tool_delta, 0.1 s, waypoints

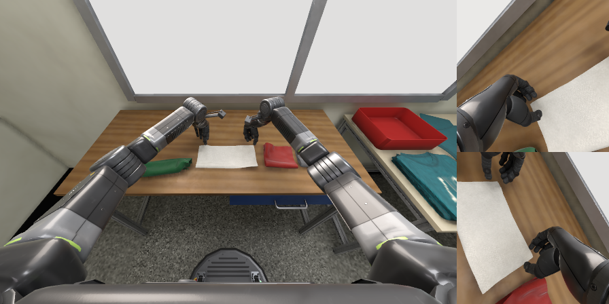R 115 538 539, 10 97 -21, -54 23 81, 30, tips 15 24 125, 21 69 125, 4 69 125, -13 69 122, -28 72 109. L -113 539 547, 0 97 -22, 3 -22 -97, 30, tips 15 -24 125, 21 -69 126, 4 -69 125, -12 -70 122, -27 -72 109. Base. Head 0 49. Camera 1445, 0 76 65, 100 0 0

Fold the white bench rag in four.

R501496501499499491501t500500500i500500500m500501500r500499500l500500500 L504504501498500501501t500500500i500499500m500500500r500501500l500499499 B500500500
